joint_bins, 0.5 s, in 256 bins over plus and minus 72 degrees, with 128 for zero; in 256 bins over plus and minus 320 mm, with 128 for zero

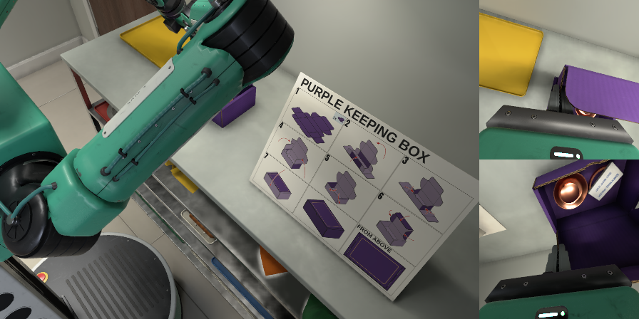R joints 128 15 -127 102 -88 57 87, 640 -47 165, 48 -3 -88, 7 100 0, 2. L joints 111 35 -105 108 77 -77 83, 637 139 166, 47 7 -88, 13 -99 0, 2. Torso joints 538. Base. Camera 87 -659 802, 42 46 -78, 74 -67 0

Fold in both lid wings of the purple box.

114 125 122 162 37 160 204 9 119 127 110 162 50 112 180 9 128 128 128 128
